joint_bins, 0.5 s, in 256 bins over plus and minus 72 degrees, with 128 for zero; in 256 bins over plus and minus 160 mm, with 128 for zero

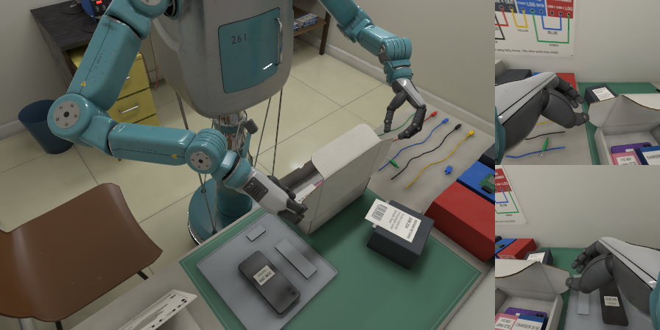R joints 32 53 -43 109 47 -38 71, 515 -182 192, 13 70 -71, 98 -18 0, 22, tips 15 28 124, 21 65 125, 4 65 126. L joints 18 44 -24 113 42 -48 65, 503 185 190, 17 -69 -71, -97 -24 0, 22, tips 15 -28 124, 21 -65 125, 4 -65 126. Torso joints 385. Base. Camera 783 -514 749, -55 41 -73, 61 80 0

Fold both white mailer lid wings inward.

125 118 127 123 116 128 131 60 128 128 128 128 128 128 128 128 128 132 118 121 119 121 131 125 59 128 128 128 128 128 128 128 128 128 128 128 128 128
